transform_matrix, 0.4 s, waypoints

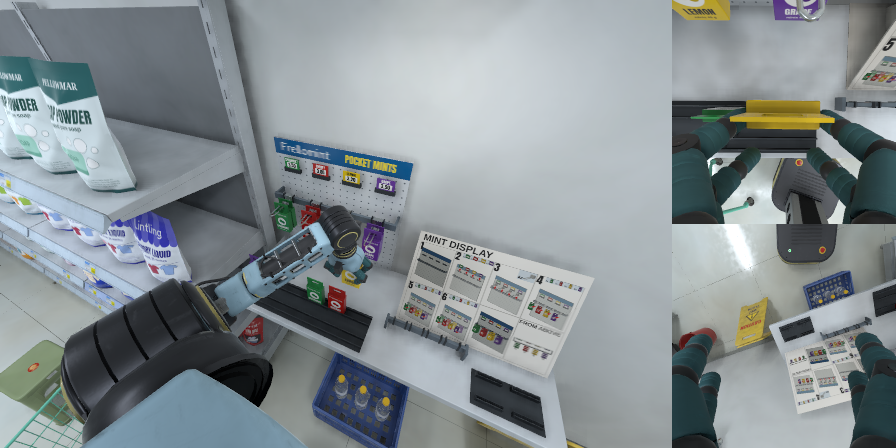R 375 -171 592, 0 0 -100, 0 100 0, 112, tips 19 -66 131, 19 66 131, -19 66 131, -19 -66 131. L 446 343 230, 29 10 -95, 34 -94 0, 52, tips 19 33 131, 19 -35 132, -19 -29 131, -19 28 131. Base. Head 45 40. Camera 113 60 763, 54 54 -64, 71 -71 0
right matrix: -1.000 0.002 0.000 0.375 0.002 1.000 0.003 -0.171 0.000 0.003 -1.000 0.592; gripper: 0.112; thumb: 0.019 -0.066 0.131; index: 0.019 0.066 0.131; middle: -0.019 0.066 0.131; ring: -0.019 -0.066 0.131
left matrix: 0.895 0.340 0.289 0.446 0.324 -0.940 0.104 0.343 0.307 0.001 -0.952 0.230; gripper: 0.052; thumb: 0.019 0.033 0.131; index: 0.019 -0.035 0.132; middle: -0.019 -0.029 0.131; ring: -0.019 0.028 0.131
base: 0.000 0.000 0.000
head: 0.786 0.697

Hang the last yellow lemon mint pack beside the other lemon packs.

right matrix: -1.000 0.002 0.000 0.375 0.002 1.000 0.002 -0.169 0.000 0.002 -1.000 0.592
left matrix: 0.895 0.342 0.287 0.451 0.325 -0.940 0.107 0.441 0.307 -0.002 -0.952 0.234; gripper: 0.037; thumb: 0.019 0.030 0.131; index: 0.019 -0.027 0.130; middle: -0.019 -0.027 0.131; ring: -0.019 0.027 0.131
head: 0.784 0.697
